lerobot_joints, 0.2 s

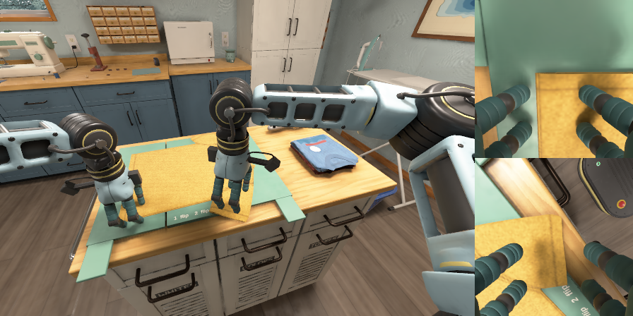R joints 117 37 -100 107 -68 91 104, 424 -108 920, 0 0 -100, -81 59 0, 50, tips 19 -33 131, 19 33 131, -19 33 131, -19 -33 131. L joints 126 30 -126 96 -62 72 53, 493 133 867, 4 0 -100, 100 1 4, 39, tips 19 28 131, 19 -27 131, -19 -27 131, -19 28 131. Torso joints 538. Base. Camera 136 -26 1253, 76 -24 -60, -30 -95 0
{"right_j1.pos": 116.5, "right_j2.pos": 37.2, "right_j3.pos": -99.5, "right_j4.pos": 106.6, "right_j5.pos": -67.9, "right_j6.pos": 90.6, "right_j7.pos": 103.7, "right_grip.pos": 44, "right_thumb_x.pos": 18.6, "right_thumb_y.pos": -33.1, "right_thumb_z.pos": 130.6, "right_index_x.pos": 18.6, "right_index_y.pos": 32.6, "right_index_z.pos": 131.3, "right_middle_x.pos": -18.6, "right_middle_y.pos": 32.6, "right_middle_z.pos": 131.3, "right_ring_x.pos": -18.6, "right_ring_y.pos": -32.6, "right_ring_z.pos": 131.3, "left_j1.pos": 126.4, "left_j2.pos": 29.8, "left_j3.pos": -125.5, "left_j4.pos": 96.3, "left_j5.pos": -61.5, "left_j6.pos": 71.9, "left_j7.pos": 53.3, "left_grip.pos": 35, "left_thumb_x.pos": 18.6, "left_thumb_y.pos": 28.1, "left_thumb_z.pos": 130.9, "left_index_x.pos": 18.6, "left_index_y.pos": -27.4, "left_index_z.pos": 130.6, "left_middle_x.pos": -18.6, "left_middle_y.pos": -27.5, "left_middle_z.pos": 130.7, "left_ring_x.pos": -18.6, "left_ring_y.pos": 28.3, "left_ring_z.pos": 130.9, "t1.pos": 538.3, "forward.pos": 0.0, "left.pos": 0.0, "turn_left.pos": 0.0}

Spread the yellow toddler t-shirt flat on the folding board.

{"right_j1.pos": 116.5, "right_j2.pos": 37.2, "right_j3.pos": -99.5, "right_j4.pos": 106.5, "right_j5.pos": -67.9, "right_j6.pos": 90.7, "right_j7.pos": 103.6, "right_grip.pos": 45, "right_thumb_x.pos": 18.6, "right_thumb_y.pos": -33.3, "right_thumb_z.pos": 130.6, "right_index_x.pos": 18.6, "right_index_y.pos": 32.6, "right_index_z.pos": 131.1, "right_middle_x.pos": -18.6, "right_middle_y.pos": 32.6, "right_middle_z.pos": 131.1, "right_ring_x.pos": -18.6, "right_ring_y.pos": -32.6, "right_ring_z.pos": 131.1, "left_j1.pos": 125.8, "left_j2.pos": 29.4, "left_j3.pos": -125.5, "left_j4.pos": 95.5, "left_j5.pos": -61.3, "left_j6.pos": 72.2, "left_j7.pos": 52.9, "left_grip.pos": 36, "left_thumb_x.pos": 18.6, "left_thumb_y.pos": 27.9, "left_thumb_z.pos": 131.6, "left_index_x.pos": 18.6, "left_index_y.pos": -28.6, "left_index_z.pos": 131.4, "left_middle_x.pos": -18.6, "left_middle_y.pos": -28.6, "left_middle_z.pos": 131.4, "left_ring_x.pos": -18.6, "left_ring_y.pos": 27.6, "left_ring_z.pos": 131.4, "t1.pos": 538.1, "forward.pos": 0.0, "left.pos": 0.0, "turn_left.pos": 0.0}
